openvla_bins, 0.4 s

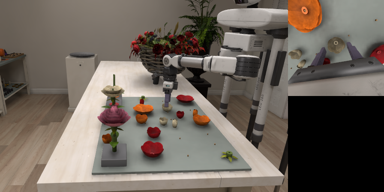R 126 32 1173, -4 94 34, 23 -32 92, 68. Base. Camera 1381, 4 -94 -33

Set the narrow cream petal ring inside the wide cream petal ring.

127 140 132 128 128 128 157 128 128 128
